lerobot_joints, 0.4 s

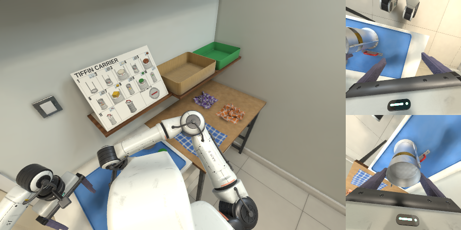R joints 123 11 -105 93 -75 92 -57, 467 -64 209, 23 -25 -94, 73 68 0, 112. L joints 112 40 -88 98 -70 103 -92, 441 181 238, 0 -1 -100, -47 88 0, 128. Torso joints 281. Base. Camera 38 -4 900, 59 -43 -69, -62 -78 -5
{"right_j1.pos": 122.5, "right_j2.pos": 11.1, "right_j3.pos": -105.4, "right_j4.pos": 92.9, "right_j5.pos": -75.3, "right_j6.pos": 92.4, "right_j7.pos": -57.1, "right_grip.pos": 88, "left_j1.pos": 112.2, "left_j2.pos": 40.2, "left_j3.pos": -88.1, "left_j4.pos": 97.9, "left_j5.pos": -70.4, "left_j6.pos": 103.1, "left_j7.pos": -91.9, "left_grip.pos": 100, "t1.pos": 281.1, "forward.pos": 0.0, "left.pos": 0.0, "turn_left.pos": 0.0}

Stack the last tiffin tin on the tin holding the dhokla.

{"right_j1.pos": 120.8, "right_j2.pos": 11.1, "right_j3.pos": -106.4, "right_j4.pos": 94.2, "right_j5.pos": -76.9, "right_j6.pos": 90.7, "right_j7.pos": -55.7, "right_grip.pos": 83, "left_j1.pos": 112.2, "left_j2.pos": 40.1, "left_j3.pos": -88.1, "left_j4.pos": 97.9, "left_j5.pos": -70.4, "left_j6.pos": 103.1, "left_j7.pos": -91.9, "left_grip.pos": 100, "t1.pos": 281.1, "forward.pos": 0.0, "left.pos": 0.0, "turn_left.pos": 0.0}
